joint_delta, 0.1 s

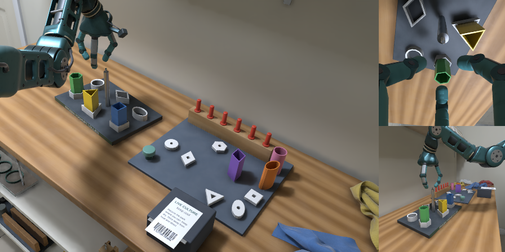R joints -33 55 68 -26 -95 -136, 588 295 182, -3 9 -100, -95 30 6, 47, tips 0 -32 152, 28 16 153, -28 16 153. Torso joints 686. Base. Camera -79 -485 711, 68 41 -61, 58 -81 10

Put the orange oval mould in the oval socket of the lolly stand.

R565469597490418538499t500500500i500500500m500500500 B500500500
